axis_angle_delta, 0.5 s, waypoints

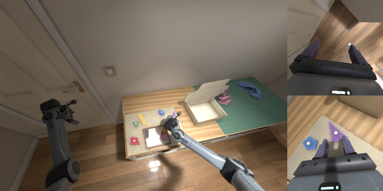R 519 -339 89, 46 -46 -76, -71 -70 -1, 46. L 622 441 220, 9 -3 -100, -88 -47 -7, 94. Camera 232 -14 898, 59 -11 -80, -19 -98 0

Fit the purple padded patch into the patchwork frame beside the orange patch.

right position: 0.3 -0.5 -0.1; rotation: -0.21 0.05 -0.98 2.5
left position: 0.0 0.0 0.0
